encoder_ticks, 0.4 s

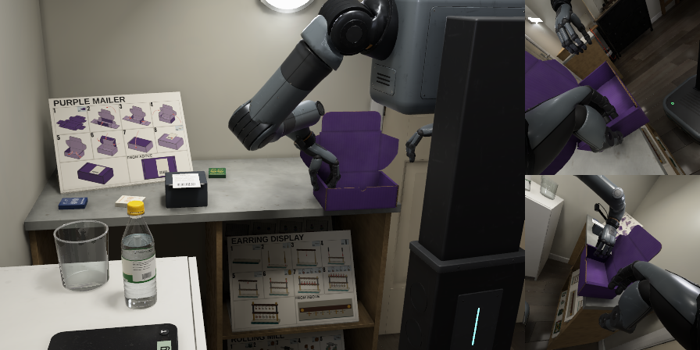R joints -22 56 -16 134 64 -46 -28, 372 -188 989, 4 17 -98, 56 81 16, 48, tips 16 14 124, 26 79 125, 6 79 125, -15 79 121. L joints 16 39 -42 103 68 -66 -56, 437 98 906, 0 3 -100, 8 100 3, 22, tips 17 -27 124, 25 -65 124, 6 -66 125, -14 -66 121. Torso joints 846. Base. Camera -966 691 1457, 91 -26 -33, -27 -96 2
1799,2681,1868,3567,2781,1530,1728,48,16,14,124,26,79,125,6,79,125,-15,79,121,2227,2491,1572,3225,2821,1297,1411,22,17,-27,124,25,-65,124,6,-66,125,-14,-66,121,846,0,0,2048

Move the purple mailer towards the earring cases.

1681,2578,1895,3596,2605,1615,1854,60,16,6,124,28,88,125,6,88,125,-17,88,121,2230,2483,1556,3212,2796,1304,1417,9,17,-34,124,25,-59,125,6,-58,125,-14,-60,121,847,0,0,2048
